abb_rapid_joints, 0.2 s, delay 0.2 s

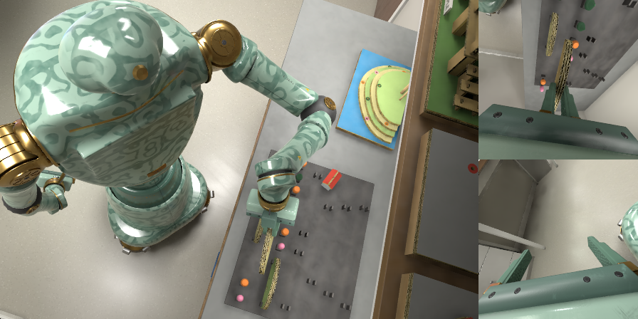R joints -2 21 -97 30 -84 51 27, -215 -260 522, -81 25 -53, 53 71 -47, 110. L joints 67 36 -53 124 105 -130 -116, 468 135 1031, 37 -13 -92, 76 61 22, 11. Torso joints 333. Base. Camera 490 -104 1945, -22 29 -93, 59 80 11
T_ROB_R: MoveAbsJ [-1.9,21.0,-97.3,29.8,-84.2,50.6,26.8], vmax, fine, tool0;
T_ROB_R: g_MoveTo 110.0;
T_ROB_L: MoveAbsJ [67.0,36.1,-53.1,123.6,105.4,-130.4,-116.3], vmax, fine, tool0;
T_ROB_L: g_MoveTo 11.4;
Set_torso [333.4];
Set_base [0.0,0.0,0.0];

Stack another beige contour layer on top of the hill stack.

T_ROB_L: MoveAbsJ [59.0,33.3,-54.0,125.3,73.1,-126.6,-131.0], vmax, fine, tool0;
T_ROB_L: g_MoveTo 9.5;
